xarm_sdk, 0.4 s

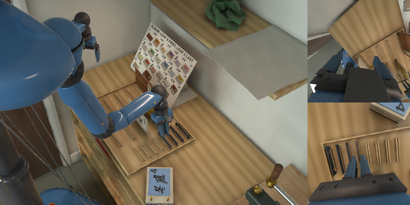R 443 -394 868, -14 -23 -96, -87 49 1, 15. L 596 125 1025, 0 0 -100, 26 -96 0, 94. Base. Camera -505 -810 2136, 62 31 -72, 46 -89 1
right.set_servo_cartesian([443.1, -394.4, 868.3, 179.4, -15.3, -119.2])
right.set_gripper_position(131)
left.set_servo_cartesian([596.5, 124.7, 1025.4, 179.9, -0.1, 15.3])
left.set_gripper_position(850)
base.move(0.0, 0.0, 0.0)

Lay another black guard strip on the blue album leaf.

right.set_servo_cartesian([442.1, -396.5, 857.2, 180.1, -15.2, -119.7])
left.set_servo_cartesian([596.2, 125.0, 1025.5, 179.9, -0.1, 15.3])
